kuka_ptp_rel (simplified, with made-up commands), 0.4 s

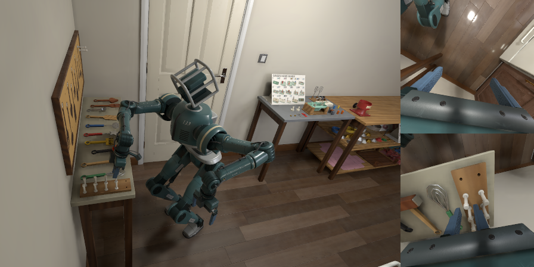R joints 102 -3 -96 63 89 -89 87, 544 51 77, 23 -10 -97, 38 93 0, 28. L joints 19 114 -27 114 109 -76 12, 317 471 57, 0 0 -100, 0 100 0, 110. Torso joints 239. Base. Camera 907 923 961, -61 -58 -54, -75 64 15

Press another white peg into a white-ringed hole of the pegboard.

R: PTP_REL {A1 -2.85, A2 0.18, A3 -1.15, A4 0.90, A5 -2.15, A6 2.13, A7 1.14}
